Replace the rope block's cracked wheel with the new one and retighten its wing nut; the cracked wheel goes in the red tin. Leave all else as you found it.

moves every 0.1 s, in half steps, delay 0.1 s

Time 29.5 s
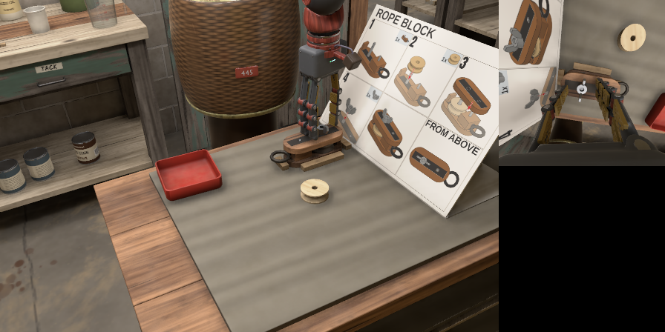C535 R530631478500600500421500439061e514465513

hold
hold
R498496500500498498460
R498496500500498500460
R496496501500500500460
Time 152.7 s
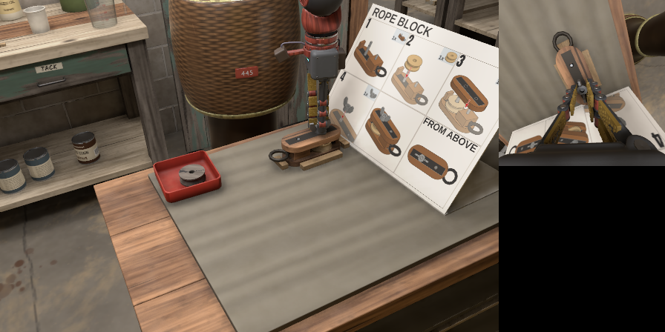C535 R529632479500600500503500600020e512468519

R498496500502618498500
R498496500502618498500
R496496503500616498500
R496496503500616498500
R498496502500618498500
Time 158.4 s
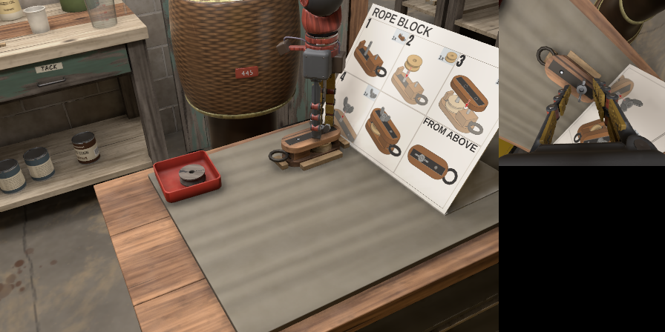C535 R529632479500600500539500592040e512468519

R496496503500500500460
R498496502
hold
hold
hold
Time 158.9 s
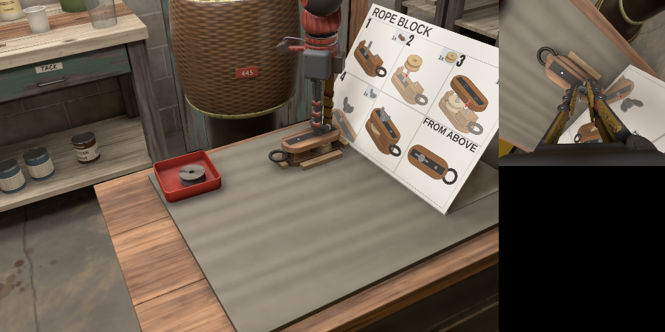C535 R529632479500600500539500592020e512468519

hold
R498496502500524498500
R498496502500568498500
R498496502502602498500
R498496502502614498500
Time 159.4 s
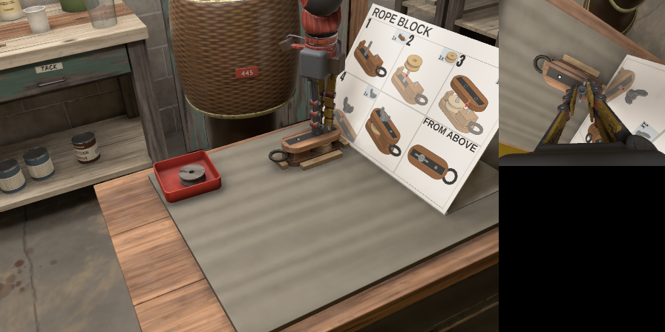C535 R529632479500600500564500577020e512468519

R498496502502614498500
R498498502500616498500
R498498502500616498500
R496496503502616498500
R496496503502616498500
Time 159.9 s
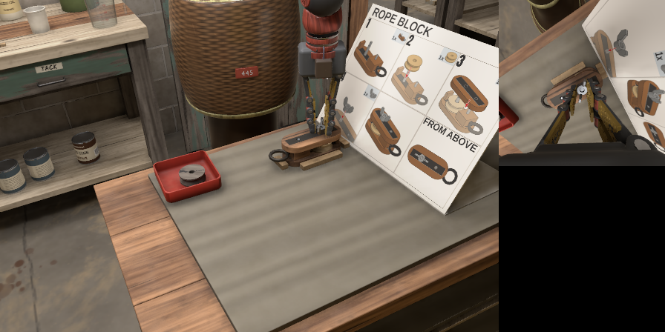C535 R529632479499600500599501487020e512468519

R496496501500616498500
R498498502500614498500
R498498502500614498500
R498496502500616498500
R496496503500616498500
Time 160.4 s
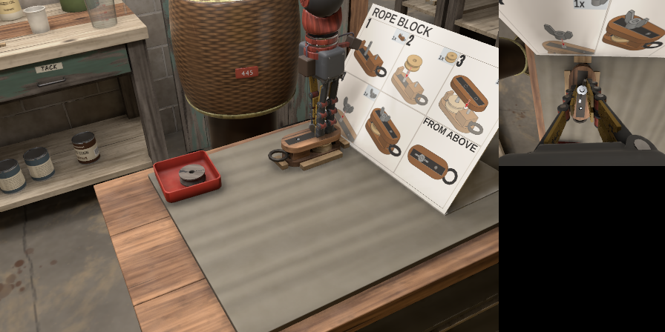C535 R529632479500600500541500409020e512468518

R496498503500616498500
R496498503500614498500
R496498503500614500500
R496498503500616500500
R496498503500592500500
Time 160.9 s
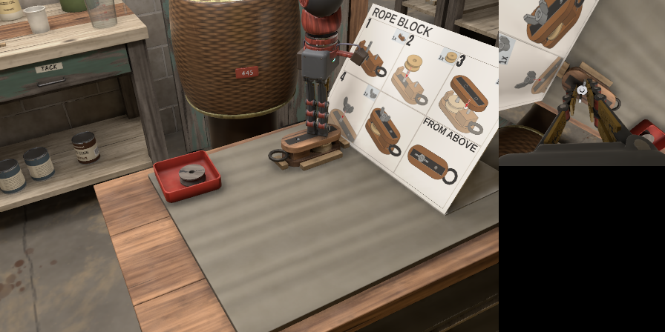C535 R529632479500600500436500423020e512468518

R496496503500548500500
hold
hold
R496496503500498500540
R496496503500496500540
R496498501500496500540
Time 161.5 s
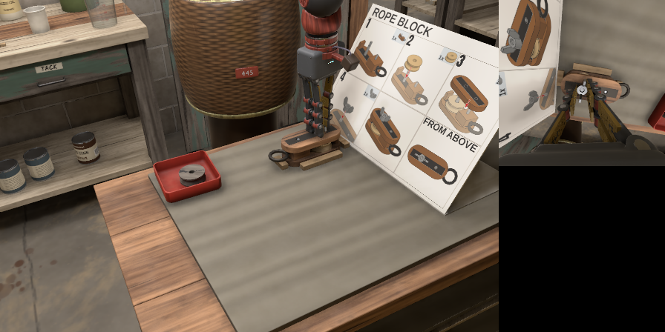C535 R529632479500600500422500437020e512468518

R498498500500496500540
R498496500500496500538
R498496502498488500500
R498496502498454500500
R498496502500418500500
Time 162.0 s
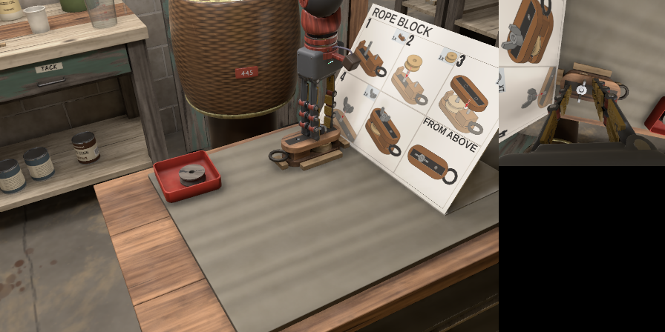C535 R529633479500600500432500427055e512468518

R498496500500398500500
R498498500500394500500
R498498502498394502500
R498496502498394502500
R496496503500394500500
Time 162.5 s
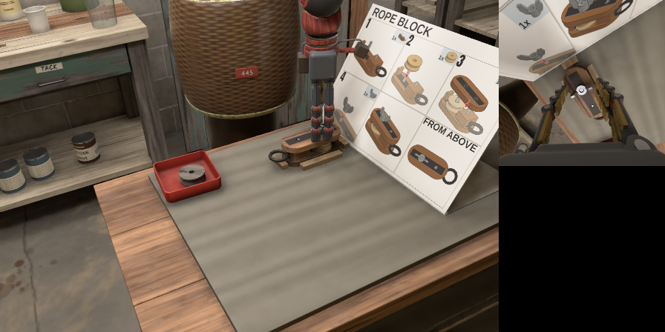C535 R529633479500600499516500401061e512468519

R496496503500394500500
R496498503500394500500
R498496502500394500500
R498496500500394502500
R498496500498394502500
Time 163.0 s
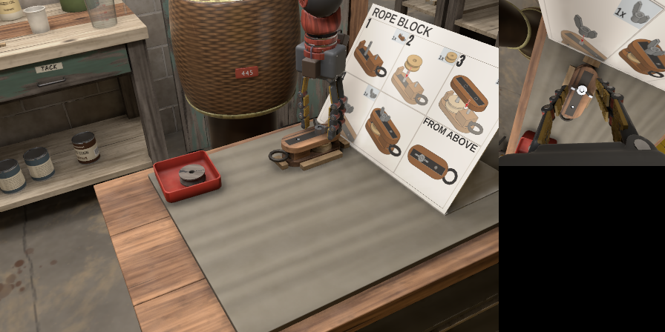C535 R529632479500600500584500446061e512468518

R498498502498392500500
R496498503500400500500
R496496503500436500500
R498496500500474500500
hold
